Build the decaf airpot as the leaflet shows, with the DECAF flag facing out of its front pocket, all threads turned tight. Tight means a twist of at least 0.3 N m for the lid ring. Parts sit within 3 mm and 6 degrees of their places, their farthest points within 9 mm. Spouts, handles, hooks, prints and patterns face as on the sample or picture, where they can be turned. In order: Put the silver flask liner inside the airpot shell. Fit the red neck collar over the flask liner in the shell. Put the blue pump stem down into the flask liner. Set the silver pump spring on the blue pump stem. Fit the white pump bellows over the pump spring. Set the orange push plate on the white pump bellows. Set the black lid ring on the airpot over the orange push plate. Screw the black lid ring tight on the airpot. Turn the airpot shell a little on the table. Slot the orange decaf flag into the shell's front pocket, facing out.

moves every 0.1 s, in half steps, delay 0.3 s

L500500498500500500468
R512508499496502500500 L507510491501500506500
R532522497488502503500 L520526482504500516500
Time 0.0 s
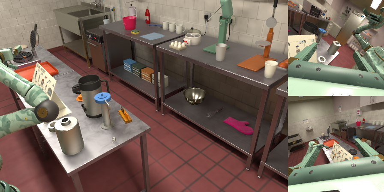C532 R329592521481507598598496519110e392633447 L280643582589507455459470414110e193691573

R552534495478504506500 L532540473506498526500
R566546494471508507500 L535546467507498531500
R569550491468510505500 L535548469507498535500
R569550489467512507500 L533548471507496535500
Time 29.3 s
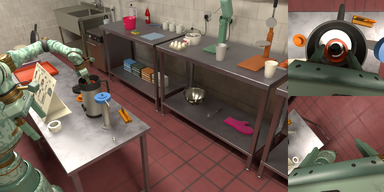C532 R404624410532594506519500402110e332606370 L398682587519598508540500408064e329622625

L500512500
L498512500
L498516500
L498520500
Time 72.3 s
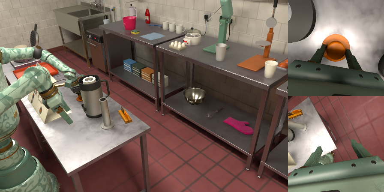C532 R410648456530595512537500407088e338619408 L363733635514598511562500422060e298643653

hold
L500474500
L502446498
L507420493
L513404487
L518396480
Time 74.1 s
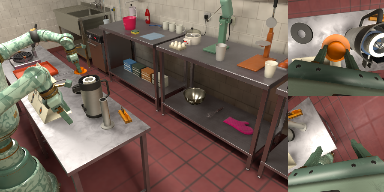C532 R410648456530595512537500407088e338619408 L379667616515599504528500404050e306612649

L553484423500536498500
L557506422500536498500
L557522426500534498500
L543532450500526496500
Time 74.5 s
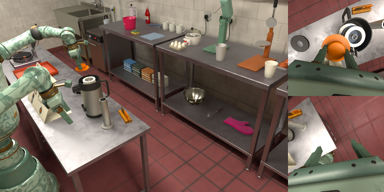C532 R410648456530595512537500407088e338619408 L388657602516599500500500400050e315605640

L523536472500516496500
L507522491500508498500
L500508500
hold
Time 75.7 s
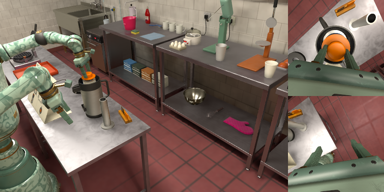C532 R410648456530595512537500407088e338619408 L399666587517598495476500403050e327610626

L498510500
hold
hold
hold
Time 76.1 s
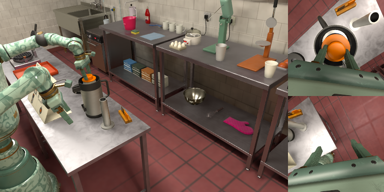C532 R410648456530595512537500407088e338619408 L399669587517598495476500403050e327612626

L500500500500500500518
L500498500
hold
hold
hold
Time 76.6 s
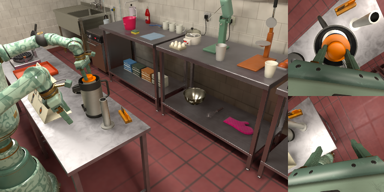C532 R410648456530595512537500407088e338619408 L399670587517598495476499403067e327613626

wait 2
L498476500
L496452502502498500500
L493436509502488500500
L486434519504480498504
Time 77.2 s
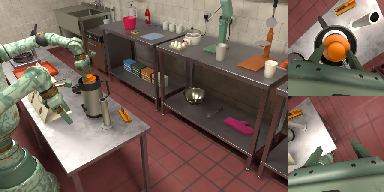C532 R410648456530595512537500407088e338619408 L399669587517598495476500403068e327612626

L476452542506474497500
L468480563506470497500
L461510578506464497500
L456530587508458495500
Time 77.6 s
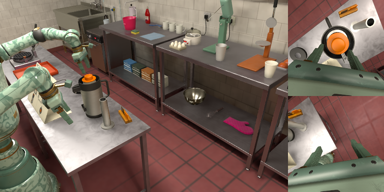C532 R410648456530595512537500407088e338619408 L397656591518598500486502401072e325605627

L454546587507456493500
L458554582507454491500
L459560580507454489500
L461564578509452487500
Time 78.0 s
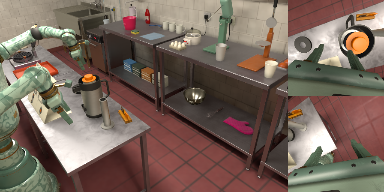C532 R410648456530595512537500407088e338619408 L388659608520597510515507401072e316604638

L463566576509452487500
L465568574507454485500
L467572571506456483500
L466574570506458483500
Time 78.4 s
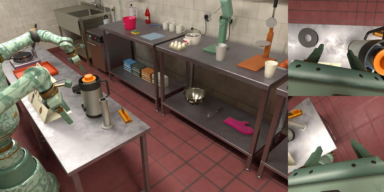C532 R410648456530595512537500407088e338619408 L380673626522594524550510414072e306611649

L468574569506462483500
L468574567506464483500
L470576565505472485500
L472578563503480490500
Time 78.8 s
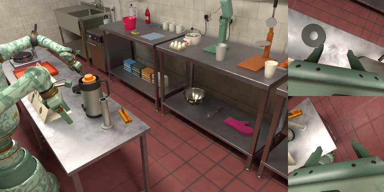C532 R410648456530595512537500407088e338619408 L373689642524590536576506435072e299620655

L473578559501490494500
L475574555
L480560544
L487542529e496512500
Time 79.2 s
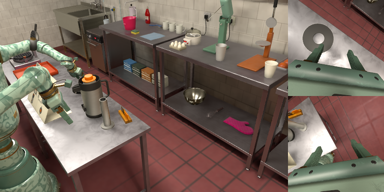C532 R410648456530595512537500407088e338619408 L366706656524587543587500451072e292629658

L493520515
hold
hold
hold
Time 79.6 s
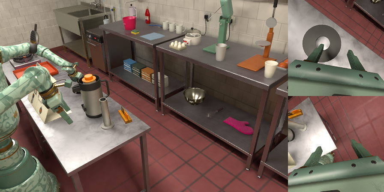C532 R410648457530595512537500407088e338619408 L363718664524587543587500452072e289635659

hold
hold
L502500498
hold
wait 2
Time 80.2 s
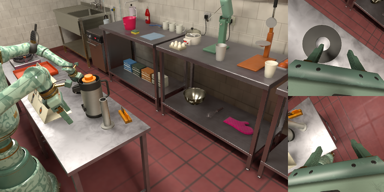C532 R410648456530595512537500407088e338619408 L363718664525587543587499451072e288635659

L503522506
L505544510
L505552512
L505548512
L505542512502500500500
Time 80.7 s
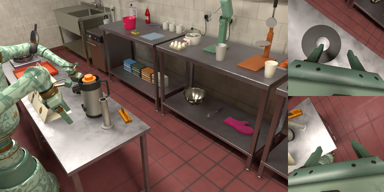C532 R410648456530595512537500407088e338619408 L363720665525587543587500451072e289636658

L505536510
L501522506
hold
hold
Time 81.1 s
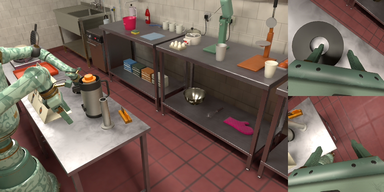C532 R410648456530595512537500407088e338619408 L365731667524587544588500452072e293642655

L500498498500500500465
hold
hold
hold
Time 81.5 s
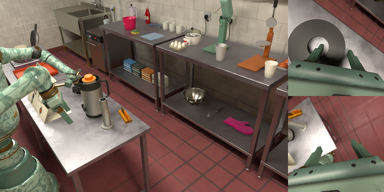C532 R410648456530595512537500407088e338619408 L365734668524586544588500452072e294644654

hold
hold
L500474500
L498448500
L497424494
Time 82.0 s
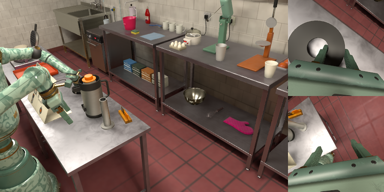C532 R410648456530595512537500407088e338619408 L365734668524586544588500452049e294644654

L497408488
L498400478e481446516
L497400468
L498404456
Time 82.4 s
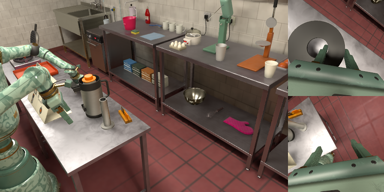C532 R410648457530595512537500407088e338619408 L365722667525586544587500451049e291639657

L499410446
L500418436
L501422428498502500500
L502428419498508502500
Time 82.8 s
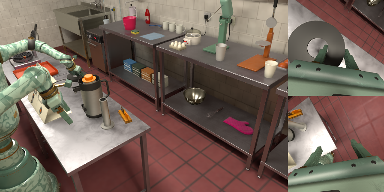C532 R410648456530595512537500407088e338619408 L364700659525586544587500451049e287628660

L504434413496514504500
L505442409496518504500e536462480
L507446407496518504500
L509450405498518504500
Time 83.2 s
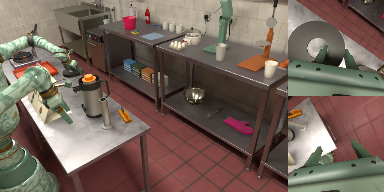C532 R410648456530595512537500407088e338619408 L365684643526587542585500448049e290621659

L511454403498520504500
L513458400496520502500
L513460400496520502500
L515464400496522502500
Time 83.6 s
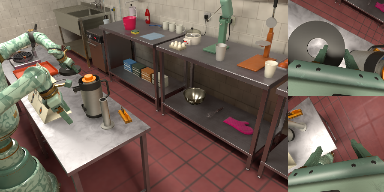C532 R410648456530595512537500407088e338619408 L366673623529588537577502436049e298614654

L516468398496522502500
L518472398498522502500
L520476398498522500500
L522480397498524500500
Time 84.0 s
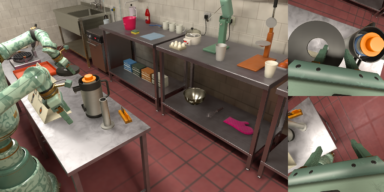C532 R410648456530595512537500407088e338619408 L369664601532590530566501425049e309608645

L522484395498524500500
L524490395498524500500
L526496397498524500500
L528504397498524498500
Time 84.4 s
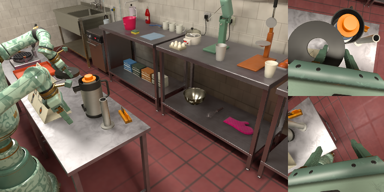C532 R410648456530595512537500407088e338619408 L374660578536591523552501414049e321605632

L529512399498524498500
L529524403498522498500
L531534405498524498500
L530548411500524496500
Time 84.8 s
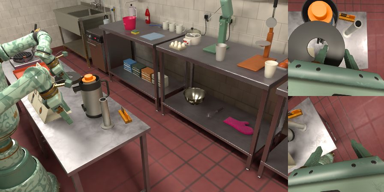C532 R410648456530595512537500407088e338619408 L380660555539591515536500407049e330605616

L528558419500522496500
L525570429500522496500
L522580438500524496500
L519588448499522494500
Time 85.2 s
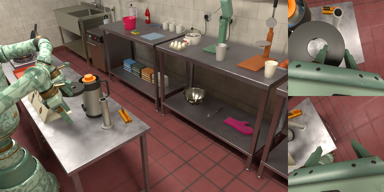C532 R410648456530595512537500407088e338619408 L386668534542591508519500402049e337611600

L518594458499522494500
L515598466500522496500
L511602473500520496500
L508602479501518494500
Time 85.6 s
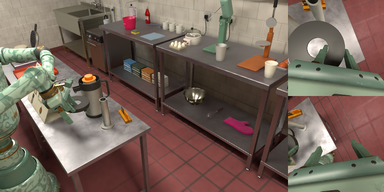C532 R410648456530595512537500407088e338619408 L391686521545589500503499400049e339623588

L507604485501518494500
L505602491499518494500
L504596496500516496500
L500578500502512496500
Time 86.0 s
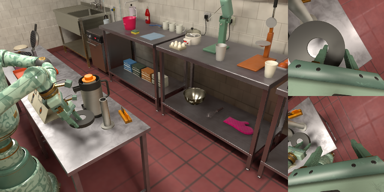C532 R410648456530595512537500407088e338619408 L393708514547588494487499401049e337638582

L498556502502508496500
L498530504
L500510504500502500500
L500500502
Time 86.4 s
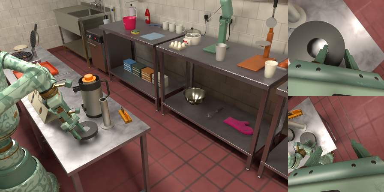C532 R410648456530595512537500407088e338619408 L394727513548587489477500403049e333651577

hold
hold
hold
hold
L498498502
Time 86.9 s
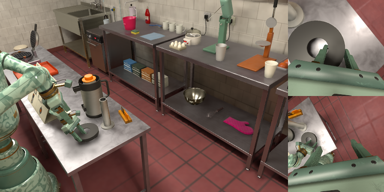C532 R410648456530595512537500407088e338619408 L394729513549587488476500403049e332654577

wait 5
L500502500
L500506500
L498510500
L498510502
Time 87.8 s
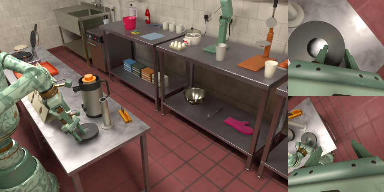C532 R410648456530595512537500407088e338619408 L394729513549587488476500403049e332654577

L498510500
L498510500
L500510500
L500510500
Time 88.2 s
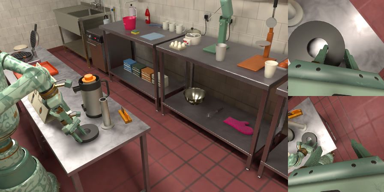C532 R410648456530595512537500407088e338619408 L394731513549587488476500403049e332655577

L498510500
L498510500
L498498500
hold
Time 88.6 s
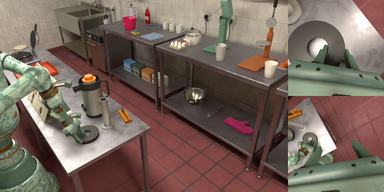C532 R410648456530595512537500407088e338619408 L394734513549587488476500403049e331657576

hold
hold
hold
hold
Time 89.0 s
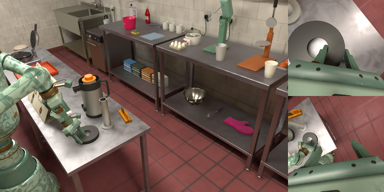C532 R410648456530595512537500407088e338619408 L394734513549587488476500403049e331657575

L500500502500500500517
hold
hold
hold
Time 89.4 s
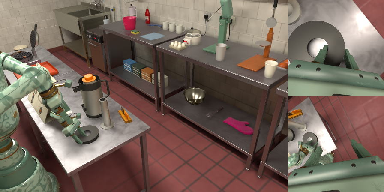C532 R410648456530595512537500407088e338619408 L394734513549587488476500403051e331657575

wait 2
R502518516500494500460 L500478500
R503540534500488500460 L498456500500496500500
R505560550498484502460 L494446505497482506500
R506574560498478502460 L491446509493464513460
